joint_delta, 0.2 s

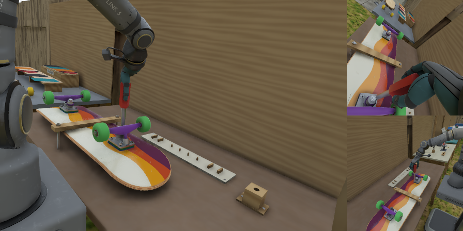R joints -65 -6 -52 118 33 45 -69, 408 155 234, 0 0 -100, 48 88 0, 39, tips 13 13 104, 18 65 106, 3 65 105. Torso joints 585. Base. Camera 33 -398 377, 72 64 -28, 68 -72 14

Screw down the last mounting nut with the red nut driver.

R500500500500500500500491t500505501i501496500m500496501 B500500500
